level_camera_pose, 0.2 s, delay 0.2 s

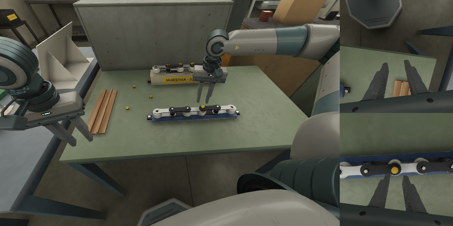R 160 436 468, 0 100 0, -99 0 13, 30. L -286 374 215, 0 100 0, -93 0 -36, 38. Camera 534, 0 75 66, 100 0 0
R540609367500600500401500513030 L428594304500600500407500464038

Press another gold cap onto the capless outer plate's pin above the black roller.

R533595394500600500400500493038 L434601333500600500407500464038
